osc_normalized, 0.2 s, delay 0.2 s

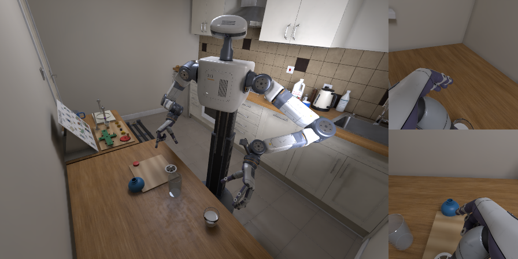R 396 -160 1044, 36 50 -79, 82 -57 0, 72, tips 15 -12 123, 16 105 124, 6 43 75, -10 40 66, -21 39 59. L 534 264 1056, 54 -54 -64, -71 -71 0, 96, tips 15 12 123, 21 -106 124, 4 -106 125, -13 -107 122, -28 -104 102. Camera 1038 363 1620, -76 -41 -50, -50 86 5

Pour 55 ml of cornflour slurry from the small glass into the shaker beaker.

[0.017, 0.023, -0.259, 0.000, 0.000, 0.000, 0.06, 0.001, 0.049, 0.001, -0.001, -0.057, 0.001, 0.000, 0.000, 0.000, 0.000, 0.000, 0.000, 0.000, 0.000, 0.000, 0.025, -0.026, -0.251, 0.000, 0.000, 0.000, -0.85, 0.001, -0.049, 0.006, 0.000, 0.021, 0.004, 0.000, 0.007, 0.000, 0.000, 0.025, 0.000, 0.000, 0.020, 0.008]
